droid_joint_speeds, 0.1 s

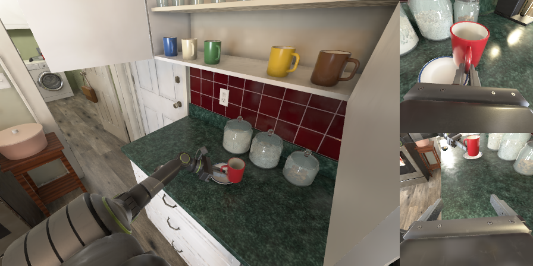R joints 15 16 101 76 -87 -60, 502 -115 135, 16 88 -45, 98 -18 0, 110. L joints 12 38 77 93 -53 -66, 601 364 79, 67 -60 -45, -67 -74 0, 10. Torso joints 861. Camera 121 62 678, 61 57 -55, 68 -73 0

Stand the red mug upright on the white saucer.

[0.00, 0.00, 0.00, 0.00, 0.00, 0.00, 0.00, -0.02, 0.12, -0.26, 0.12, 0.41, 0.01, 1.00, 0.000]
